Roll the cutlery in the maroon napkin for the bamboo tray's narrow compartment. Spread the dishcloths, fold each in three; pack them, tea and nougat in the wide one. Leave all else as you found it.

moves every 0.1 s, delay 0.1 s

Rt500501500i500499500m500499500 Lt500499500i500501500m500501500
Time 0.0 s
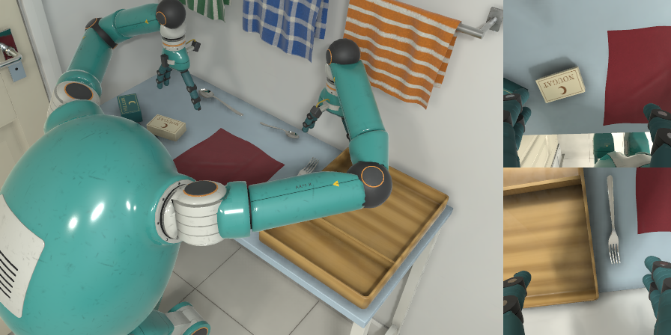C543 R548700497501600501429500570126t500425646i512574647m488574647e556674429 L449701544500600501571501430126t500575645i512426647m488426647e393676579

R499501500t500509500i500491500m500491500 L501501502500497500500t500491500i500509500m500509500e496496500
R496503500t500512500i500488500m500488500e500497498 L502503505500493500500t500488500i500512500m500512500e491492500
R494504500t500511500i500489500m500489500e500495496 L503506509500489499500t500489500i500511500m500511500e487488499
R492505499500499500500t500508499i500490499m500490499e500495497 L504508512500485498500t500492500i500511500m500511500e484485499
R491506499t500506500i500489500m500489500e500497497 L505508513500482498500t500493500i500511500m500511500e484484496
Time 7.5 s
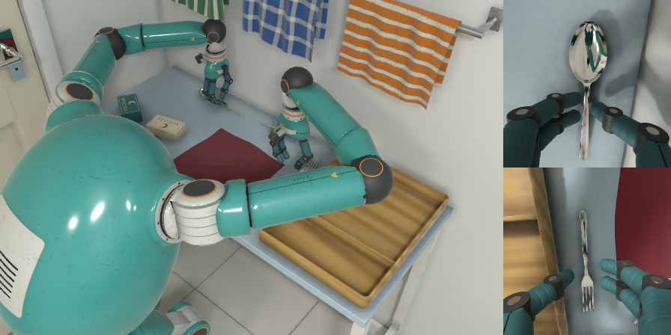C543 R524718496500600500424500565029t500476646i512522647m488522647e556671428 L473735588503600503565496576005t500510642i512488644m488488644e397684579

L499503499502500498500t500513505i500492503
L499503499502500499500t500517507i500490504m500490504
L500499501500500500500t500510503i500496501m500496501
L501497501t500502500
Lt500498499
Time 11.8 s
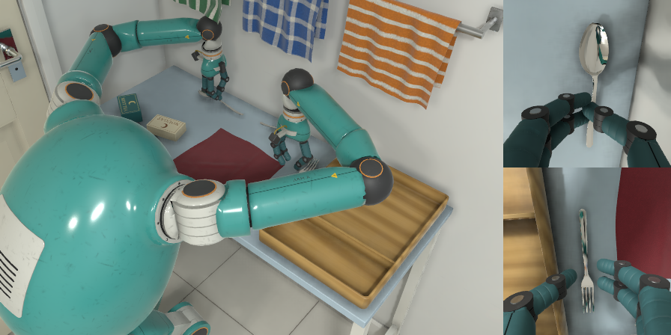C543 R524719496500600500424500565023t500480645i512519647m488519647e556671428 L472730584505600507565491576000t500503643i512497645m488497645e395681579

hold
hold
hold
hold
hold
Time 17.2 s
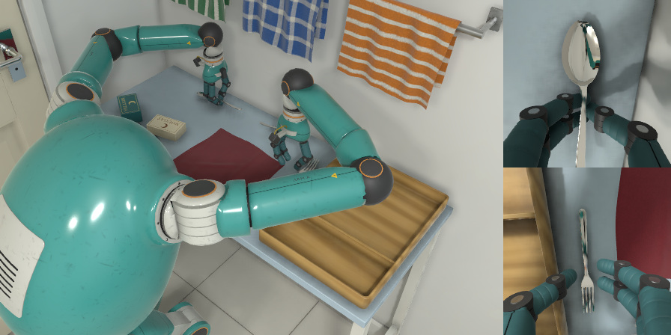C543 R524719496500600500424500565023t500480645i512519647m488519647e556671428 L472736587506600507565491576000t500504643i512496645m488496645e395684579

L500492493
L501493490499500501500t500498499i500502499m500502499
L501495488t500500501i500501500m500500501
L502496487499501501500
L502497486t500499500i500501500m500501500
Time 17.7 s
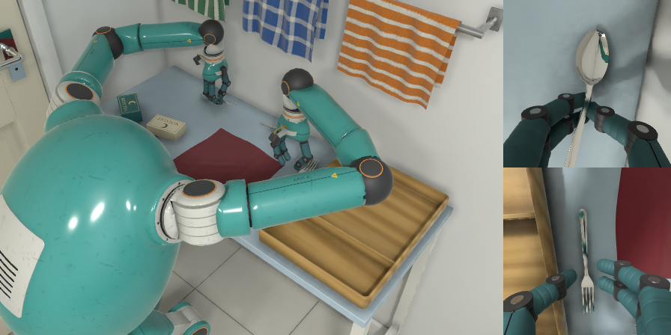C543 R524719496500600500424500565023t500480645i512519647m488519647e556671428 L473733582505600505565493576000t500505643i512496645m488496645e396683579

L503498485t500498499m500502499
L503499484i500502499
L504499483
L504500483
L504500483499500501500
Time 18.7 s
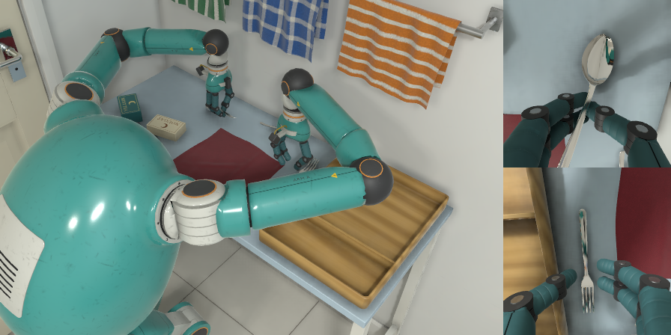C543 R524719496500600500424500565023t500480645i512519647m488519647e556671428 L476731565503600504565495576000t500505644i512496646m488496646e402684578

L502500485
L502500484
L503500484
L503500484499500501500
L502500485
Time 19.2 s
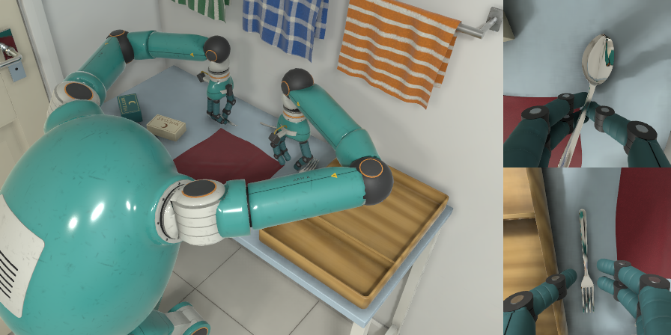C543 R524719496500600500424500565023t500480645i512519647m488519647e556671428 L477731556503600504565495575000t500505644i512496646m488496646e406685578

L502500485
L502500485
L502500484
L502500484
L502500484
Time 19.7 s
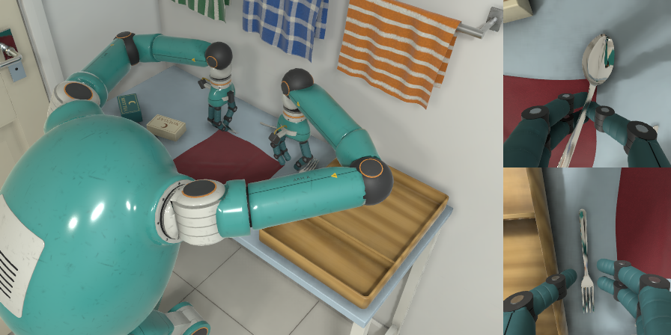C543 R524719496500600500424500565023t500480645i512519647m488519647e556671428 L479731548502600504565496576000t500505644i512496646m488496646e411686577

L502500485
L502500485
L502500484
L502500484499500500500
L502500485
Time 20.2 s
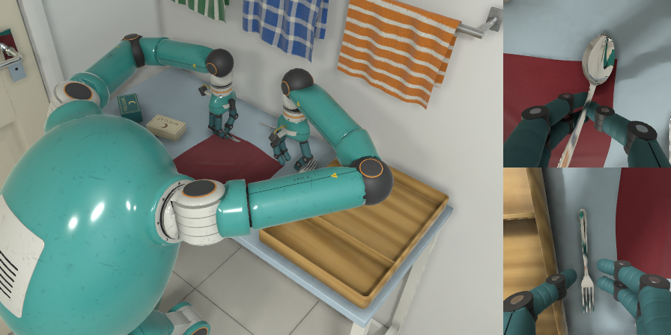C543 R524719496500600500424500565023t500480645i512519647m488519647e556671428 L480731539503600504565496576000t500505644i512496646m488496646e416687575

L502499485
L503499484e512497496
L503500484e512491496
L502501485e511488496
L502500485e509492497
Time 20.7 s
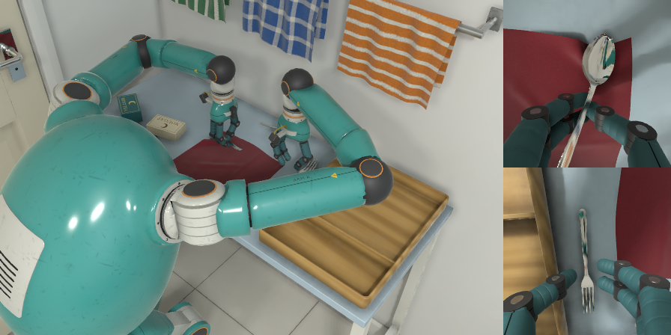C543 R524719496500600500424500565023t500480645i512519647m488519647e556671428 L481731530502600503565496576000t500505644i512496646m488496646e422686573

L502501485
L503502486
L503502488
L502502491
L501502493
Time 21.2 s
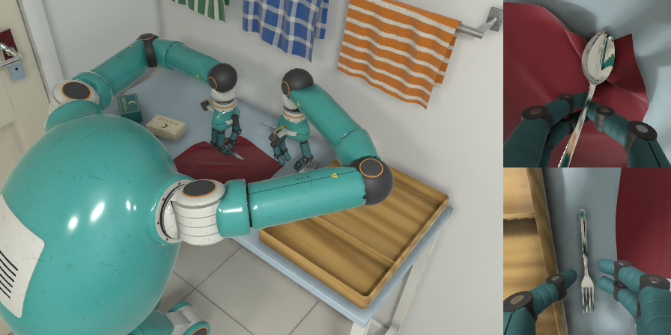C543 R524719496500600500424500565023t500480645i512519647m488519647e556671428 L482732523503600503565496576000t500505644i512496646m488496646e427684571

hold
hold
hold
hold
L500500502500499501500
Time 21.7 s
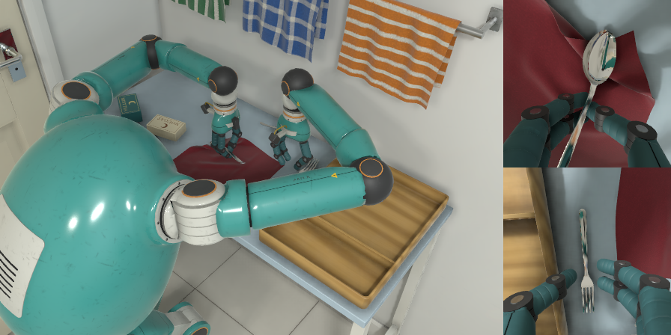C543 R524719496500600500424500565023t500480645i512519647m488519647e556671428 L483733521503600503565496576000t500505644i512496646m488496646e428685571

L500500504500497501500
L500500506500496500500
L500500508500496500500
L501500509500495500500
L501501509500495500500
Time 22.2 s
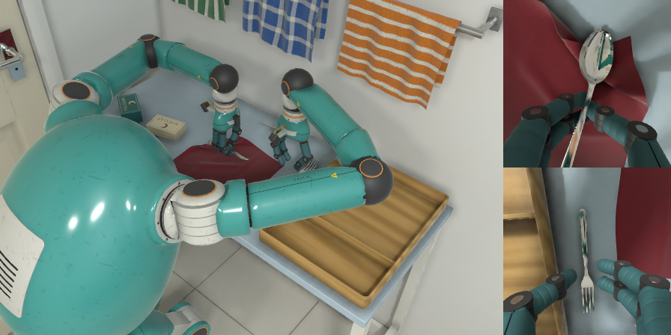C543 R524719496500600500424500565023t500480645i512519647m488519647e556671428 L483733524502600503561497579000t500505644i512496646m488496646e427685571

L500501509500495500500
L500500509500495500500
L500500508500495500500
L500501508500495500500
L501501509500496499500
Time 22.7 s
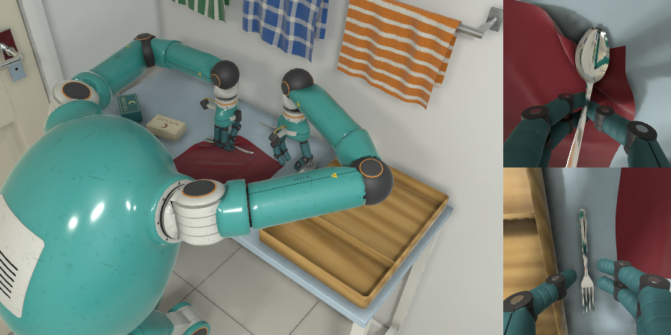C543 R524719496500600500424500565023t500480645i512519647m488519647e556671428 L483733529501600503553497585000t500505644i512496646m488496646e424685572

L501500509500496499500
L500500508500495500500
L500500507500496500500
L501500505500497500500
L501500503500498500500
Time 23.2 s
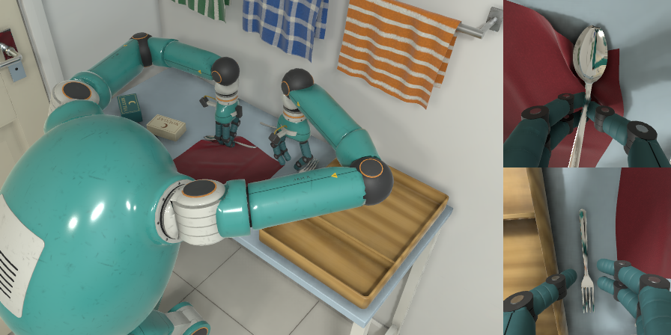C543 R524719496500600500424500565023t500480645i512519647m488519647e556671428 L483733533502600503546497589000t500505644i512496646m488496646e422685573

L500500502
hold
hold
hold
L498500501500501500500
L496499503500503500500
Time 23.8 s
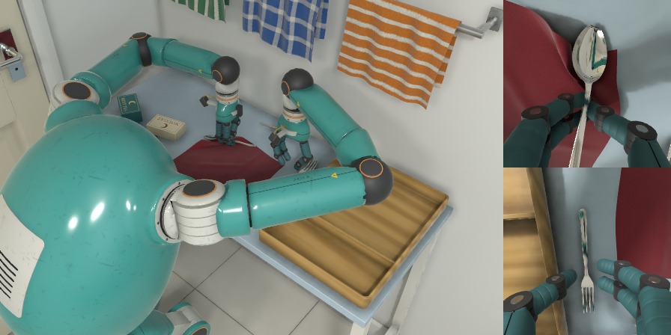C543 R524719496500600500424500565023t500480645i512519647m488519647e556671428 L483733534502600503545497589000t500505644i512496646m488496646e421685574

L494499505499505500500
L493500507499506501500
L491500508500506501500
L491500508500506500500
L491500509499506500500
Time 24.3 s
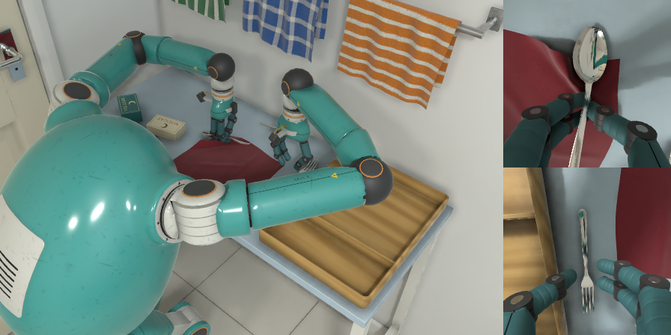C543 R524719496500600500424500565023t500480645i512519647m488519647e556671428 L479733537501600502553497584000t500505644i512496646m488496646e417684575

L491500509499506501500
L491501509500505501500
L492502509500504501500
L494503508499503501500
L496503505
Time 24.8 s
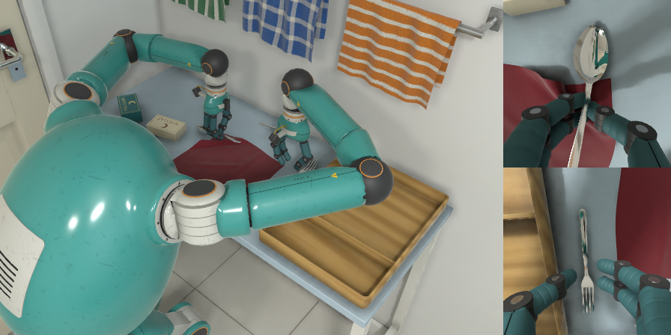C543 R524719496500600500424500565023t500480645i512519647m488519647e556671428 L475734542500600501561499579000t500505644i512496646m488496646e410684577

hold
L499500501
hold
L500500500
hold
L501501500
L500502500500501500500
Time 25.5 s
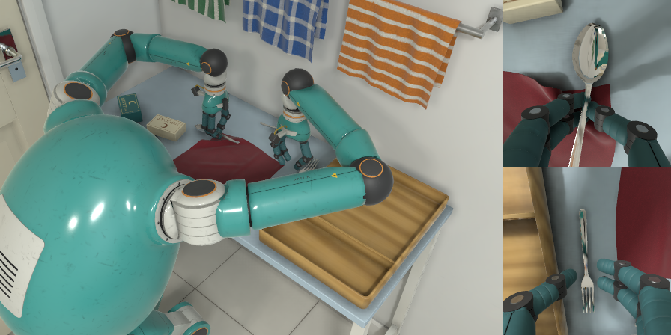C543 R524719496500600500424500566023t500480645i512519647m488519647e556671428 L474734543500600500562500579000t500505644i512496646m488496646e408684577

L500504500
L500504500
L500504501
L500505501
L500504501
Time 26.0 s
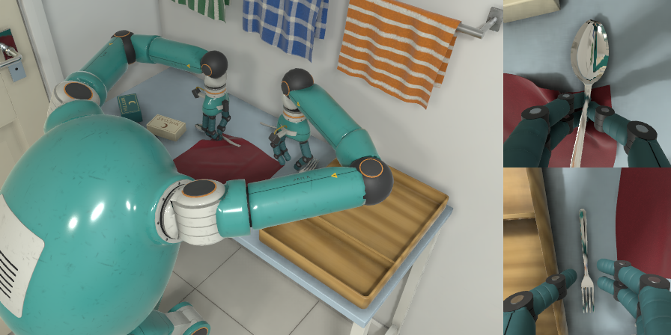C543 R524719496500600500424500565023t500480645i512519647m488519647e556671428 L474736543500600500563500578000t500505644i512496646m488496646e408685577

L500500500t500497499m500502499
Li500503499m500503499
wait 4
Lt500497499
L501500502
L501500504t500496498
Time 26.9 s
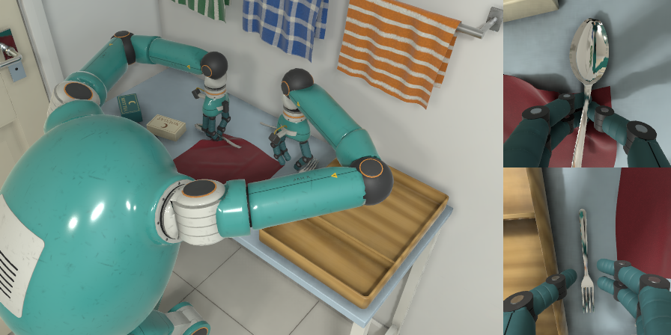C543 R524719496500600500424500565023t500480645i512519647m488519647e556671428 L474737543500600500562500578000t500505644i512497645m488496646e408686577

L502501506i500503499m500503499
L502501508
L502501509t500496498m500504498
L502501508t500495498i500504498
L502501506t500494497i500505498m500505498
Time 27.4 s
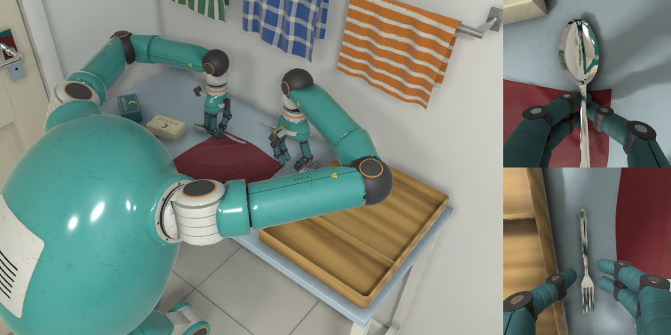C543 R524719496500600500424500565023t500480645i512519647m488519647e556671428 L475737547500600500562500578000t500504644i512497645m488496646e407685577

L502500505t500493497m500505498
L501500503i500506498m500506498
hold
hold
L499497501500501500500
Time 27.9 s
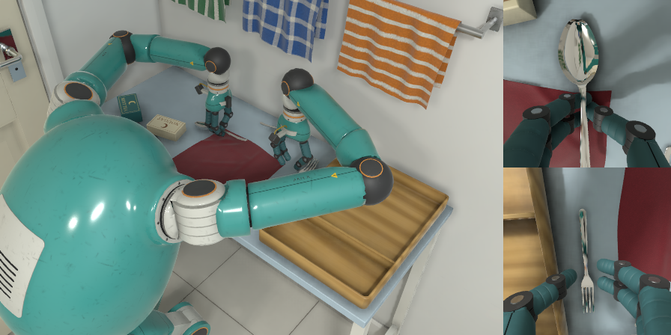C543 R524719496500600500424500565023t500480645i512519647m488519647e556671428 L476737549500600500562500578000t500504644i512497645m488497646e407685577

L499494503499502500500t500493496m500506497
L498495506
L496498509500502500500t500494497i500505498m500505498
L494500511t500497499i500502499m500502499
L493500512500502500500t500498500m500501500
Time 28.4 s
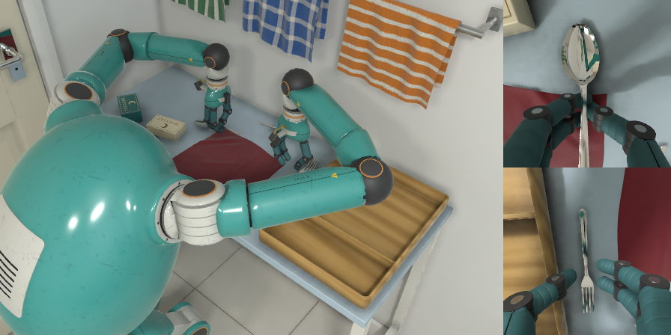C543 R524719496500600500424500565023t500480645i512519647m488519647e556671428 L474735551500600499565501576000t500504644i512497646m488497645e405684578

L492500513500502500500
L491500514500502500500m500502499
L492501512500502500500
L494502509
L495502506i500503499
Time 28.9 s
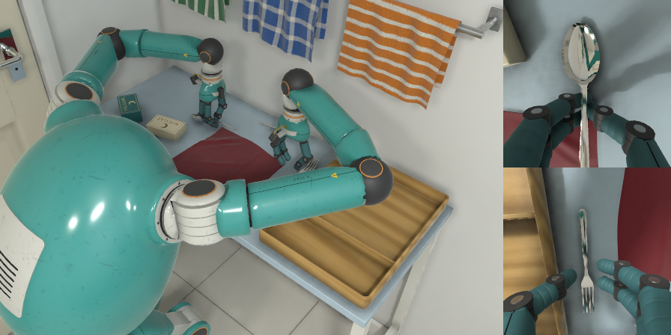C543 R524719496500600500424500565023t500480645i512519647m488519647e556671428 L470735558500600499567501574000t500504645i512496646m488496646e399683578

L496502505
hold
hold
hold
hold
hold
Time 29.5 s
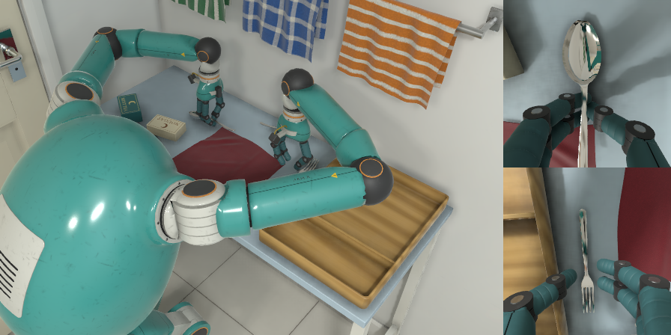C543 R524719496500600500424500566023t500480645i512519647m488519647e556671428 L468736560500600499568501574000t500504645i512496646m488496646e397683579

Lt500499499i500501499m500501499
Lt500505500i500495500m500495500
Lt500512501i500489501m500489501
Lt500513501i500487501m500487501
hold
Lm500495500
Lt500502500
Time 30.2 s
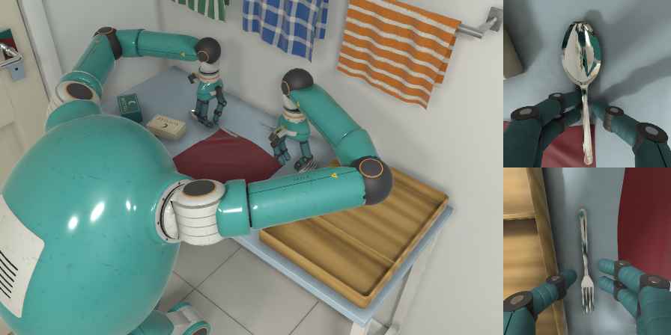C543 R524719496500600500424500565023t500480645i512519647m488519647e556671428 L469736560500600499568501574015t500517645i512485647m488485647e397683579

hold
hold
hold
hold
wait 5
L499500501500498500500
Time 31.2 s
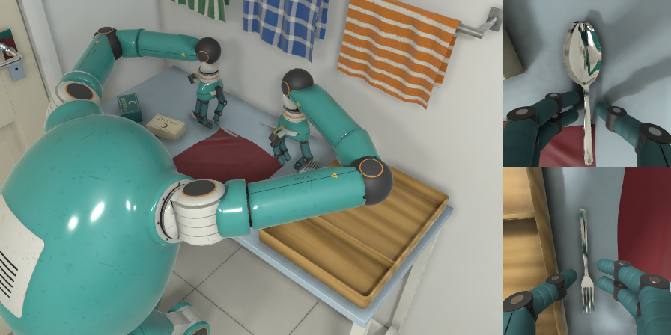C543 R524719496500600500424500565023t500480645i512519647m488519647e556671428 L469736560500600499568501574019t500518645i512483647m488483647e397683579

L498500502500497501500
L497499502499496501500
L497499501499496501500
L497499501499496501500
L498500502499496501500
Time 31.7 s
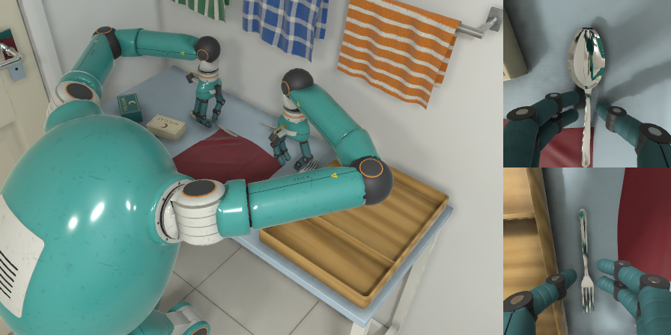C543 R524719496500600500424500565023t500480645i512519647m488519647e556671428 L467736561498600498563502578019t500518645i512483647m488483647e396683579

hold
L499500500500499500500
hold
hold
Lt500496500i500505500m500504500
Lt500495500m500505500
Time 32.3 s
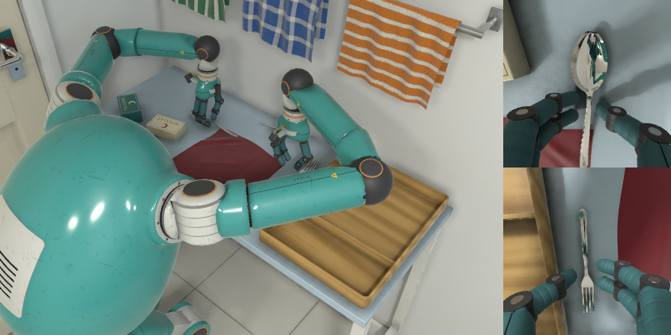C543 R524719496500600500424500565023t500480645i512519647m488519647e556671428 L467736561498600498560503580019t500518645i512483647m488483647e395683579

L500499500t500495500i500506500m500505500
Lt500495500i500506500m500505500
Lt500495500i500506500m500505500
Lt500495500i500506500m500505500
Lt500499500i500501500m500506500
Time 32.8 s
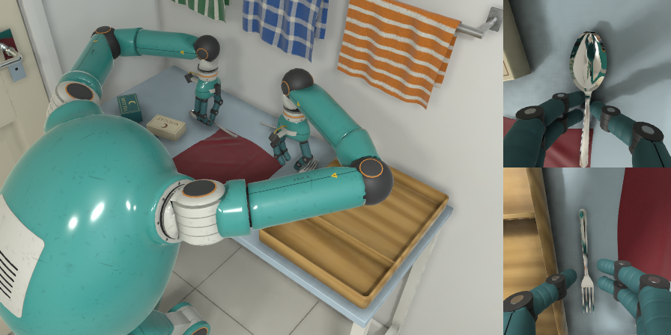C543 R524719496500600500424500565023t500480645i512519647m488519647e556671428 L467735561498600498560503580005t500512646i512490647m488489647e395683579

Lt500497498i500503498m500502498
Lt500494496i500505497m500504497
Lt500491496i500507497m500505497
hold
hold
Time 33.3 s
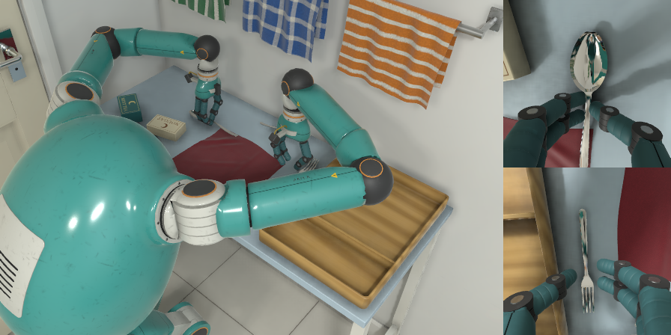C543 R524719496500600500424500565023t500480645i512519647m488519647e556671428 L467735561498600498560503580002t500510645i512492647m488491646e395683579

hold
hold
L501498500
L501496500
L500494500
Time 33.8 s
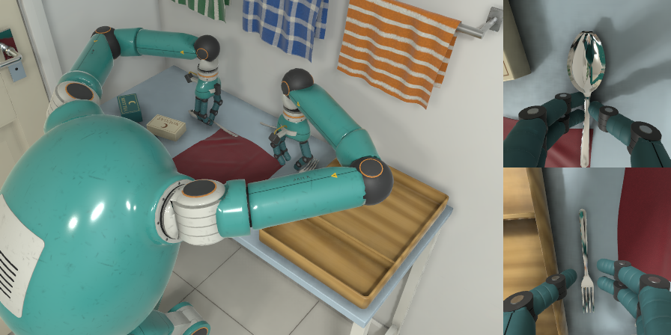C543 R524719496500600500424500565023t500480645i512519647m488519647e556671428 L467735561498600498560503580001t500509645i512493647m488491646e396683579

L500493499
L500492499500501500500
L501492499t500495498i500504498
L501492500t500497499i500503499
L500493499m500505498
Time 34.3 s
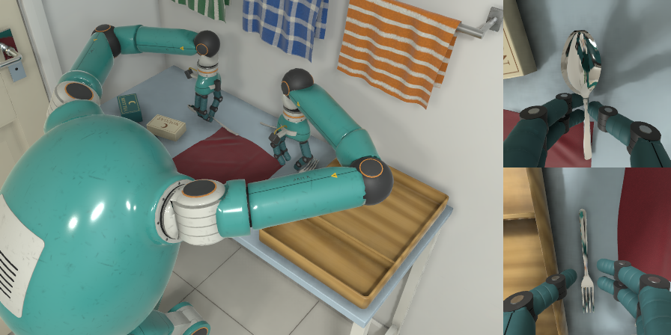C543 R524719496500600500424500565023t500480645i512519647m488519647e556671428 L467731561498600498561503579000t500509645i512494646m488491646e396681579

L500495499i500502499
L500497500t500496499
hold
Lt500496498m500503499
Li500503499
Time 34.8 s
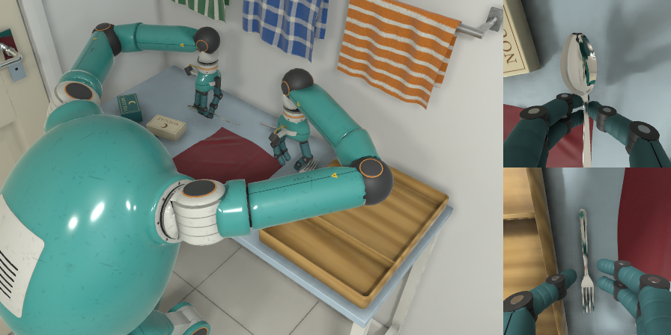C543 R524719496500600500424500565023t500480645i512519647m488519647e556671428 L467729561498600498561503579000t500507644i512495646m488494645e396680579

Lt500499500i500502500
Lt500500501i500501500m500500501
L500504499
L500508499t500499500i500501500
L500510499501500499500i500502500m500501500
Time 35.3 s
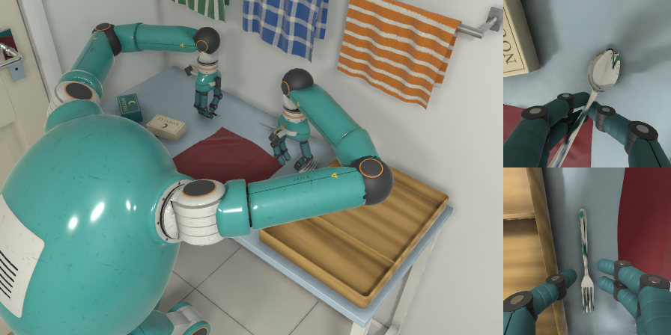C543 R524719496500600500424500565023t500480645i512519647m488519647e556671428 L467730561498600498561503579000t500506645i512495646m488494646e396681579

L501509500t500498499
L501509500501500499500
L500509499501500499500i500502499m500502499
Lt500498499
L500501500
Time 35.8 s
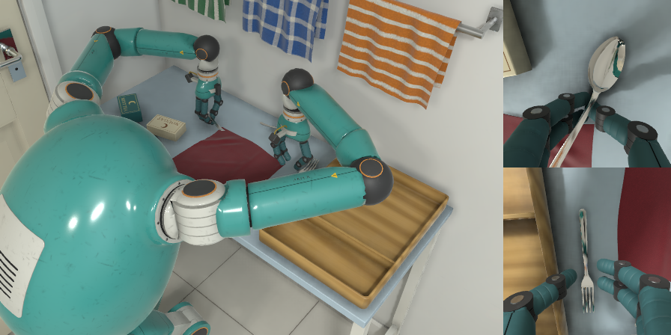C543 R524719496500600500424500565023t500480645i512519647m488519647e556671428 L467735560499600499561501579000t500506644i512496646m488495646e396683579

Li500502499
hold
Lt500497499
Rt500492503i500508503m500508503
Rt500475506i500526505m500526505
Rt500459503i500538503m500538503
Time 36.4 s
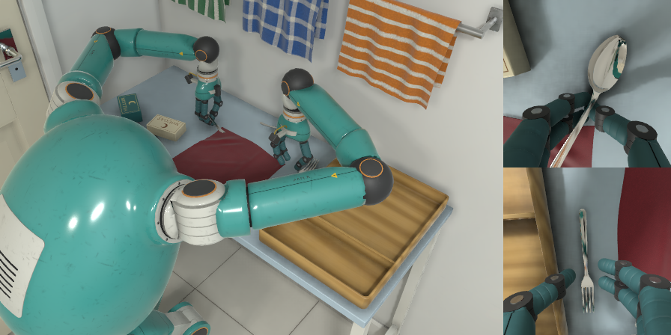C543 R524719496500600500424500565031t500475647i512523648m488523648e556671428 L467735560500600499561501579000t500505644i512496646m488495645e396683579

Rt500455497i500545497m500545497
Ri500533495m500533495
Rt500482495
hold
Rt500497499
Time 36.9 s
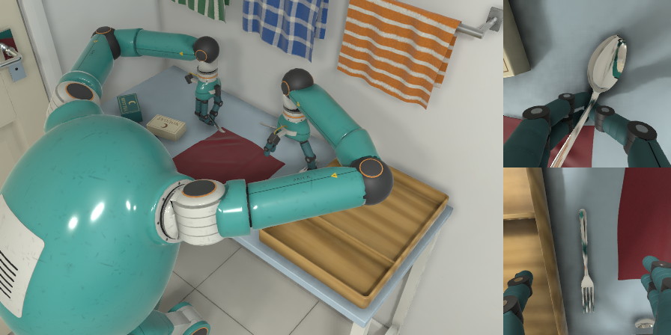C543 R524719496500600500424500565126t500426646i512573647m488573647e556671428 L467735560500600499561501579000t500505644i512496646m488495645e396683579

Rt500504500i500497500m500497500
R500501500t500513500i500488500m500488500 Li500503499
R500502499
R500504499t500510499i500490499m500490499 Lm500502500
R500505499t500507499i500490499m500490499
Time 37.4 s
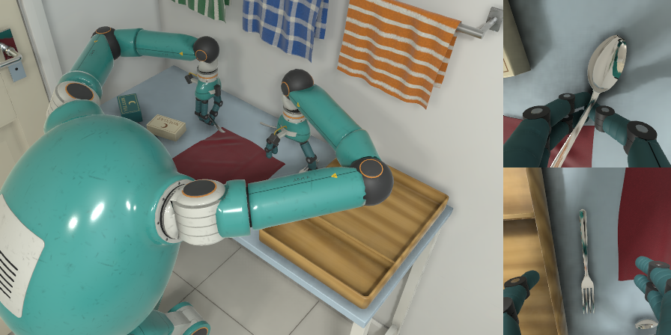C543 R524719496500600500424500565109t500436646i512562647m488562647e556671428 L467735560500600499561501579000t500505644i512496646m488495645e396683579

R500505499t500506500i500489500m500489500 Lt500497499
R501505498t500506500i500488500m500488500 Li500503499m500503499
R501505498t500506500i500488498m500488498 Lt500496499i500504499
R500504499t500507500i500488494m500488494 Lt500496498
R500504499t500508500i500487488m500487488 Lt500495498i500504498m500503499
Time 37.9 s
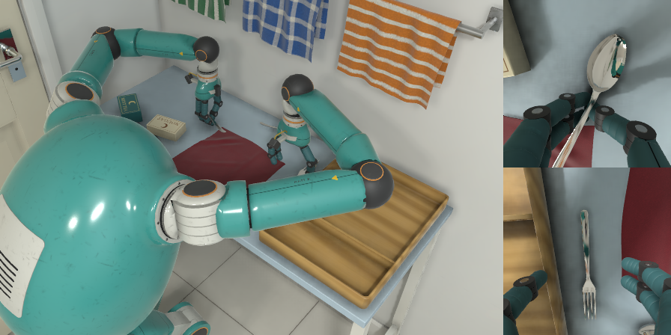C543 R524722495500600500424500565082t500446645i512545646m488545646e556673427 L467735560500600499561501579000t500505645i512497646m488496646e396683579

R500504499500499501500t500509499i500488486m500488486 Lm500504499
Rt500509495i500489490m500489490 Li500504498
R501501500500500500500t500509492i500490495m500490495 Lt500495498m500504498
R501501500t500510488i500490498m500490498 Li500505498
R500501500t500512488i500494499m500494499
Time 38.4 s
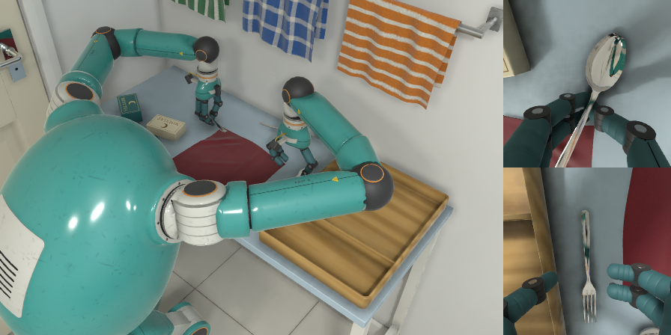C543 R525724495500600500424500565050t500460639i512527631m488527631e556673427 L467735560500600499561501579000t500505645i512497646m488496646e396683579

Rt500510492i500495500m500495500
Rt500507496i500496500m500496500 Lt500494497
Rt500506499i500497500m500497500
Rt500505500 Lm500504498
Rt500503500 L500500501
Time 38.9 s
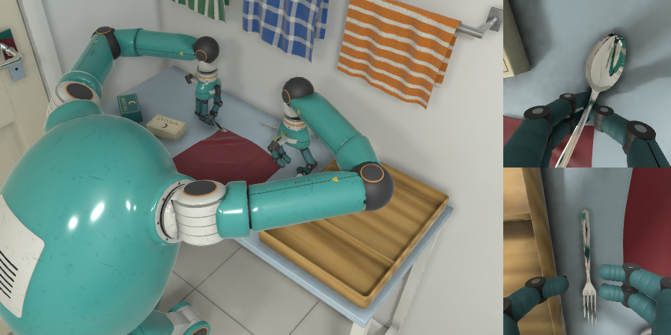C543 R524724495500600500424500565029t500474629i512519630m488519630e556674427 L467735560500600499561501579000t500505644i512497646m488496646e396683579

Rt500505499i500498499m500498499 L502501503500498500500
Rt500503500i500500501m500500501 L504501505500496500500
Rt500503499i500498499m500498499 L504501506500495500500
Rt500506498i500495498m500495498 L504501506501495500500
Rt500501501i500501500m500501500 L504501506501494499500
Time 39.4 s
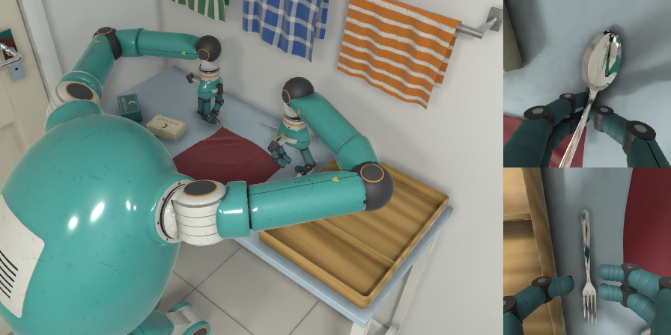C543 R524724495500600500424500565022t500479629i512518630m488518630e556674427 L469736562500600500556501583000t500505644i512497646m488497646e396683579

Ri500502501m500502501 L504501506500495499500
L502501504500497500500
hold
hold
hold
Lt500496498i500503498m500502499
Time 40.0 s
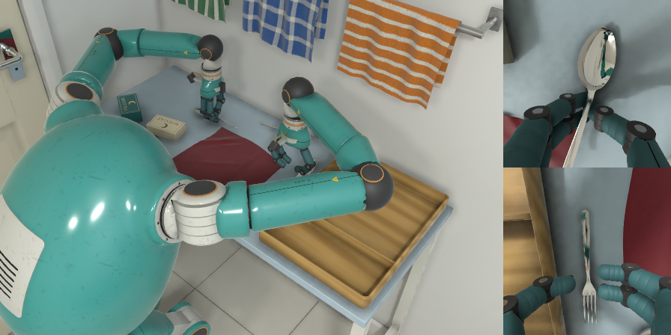C543 R524724495500600500424500565022t500480630i512519630m488519630e556674427 L470736564500600500551500586000t500505644i512497646m488497646e397684579

Lt500504500i500496500m500495500
Lt500512501i500487501m500488501
Lt500514501i500485501m500486501
Lt500511501
hold
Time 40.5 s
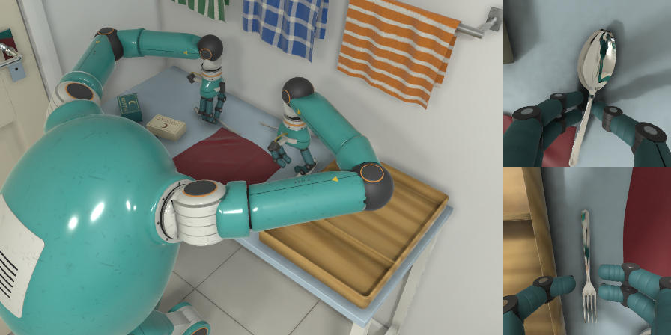C543 R524724495500600500424500565022t500480630i512519630m488519630e556674427 L470736564500600500551500586014t500516645i512485647m488485646e397684579

hold
hold
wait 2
L500489500500504500500
L501478500500508500500
L501474500500509500500
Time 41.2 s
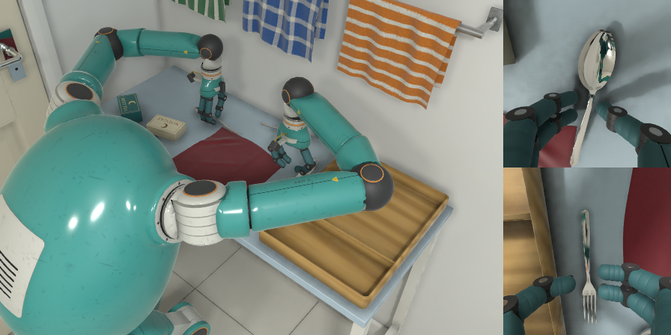C543 R524724495500600500424500565022t500480630i512519630m488519630e556674427 L470734564500600500553500585021t500519646i512481647m488482647e397683579

L500476500500508500500
L500485500500505500500
L500495500e500495500
Le499496500
hold
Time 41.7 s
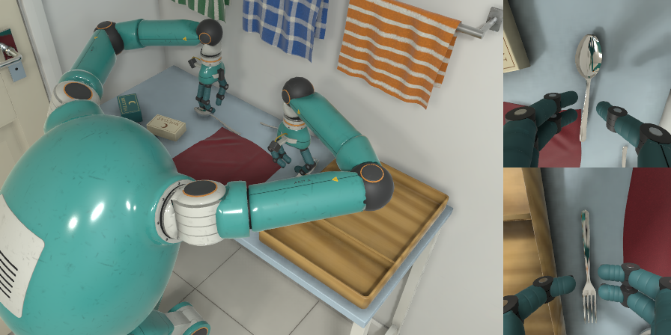C543 R524724495500600500424500565022t500480630i512519630m488519630e556674427 L470725564500600500562500578021t500519646i512481647m488482647e398679579

hold
Lt500501500
Lt500508502i500492502m500492502
Lt500526506i500474505m500474505
Lt500542504i500461503m500458503
Lt500545497i500454497m500458498
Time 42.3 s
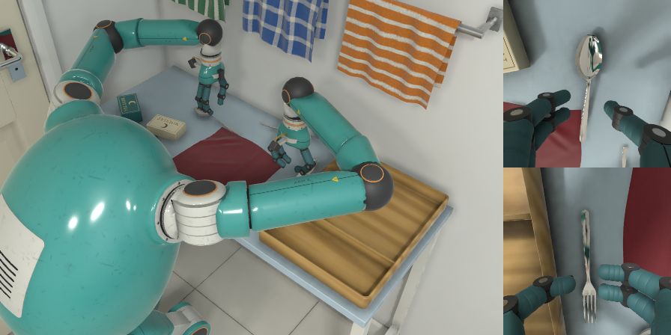C543 R524724495500600500424500565022t500480630i512519630m488519630e556674427 L470725564500600500562500578052t500535650i512466651m488466651e398678579

Lt500532494i500467495m500467495
Lt500518495
hold
hold
L500501500500501501500t500495500i500503500m500504500
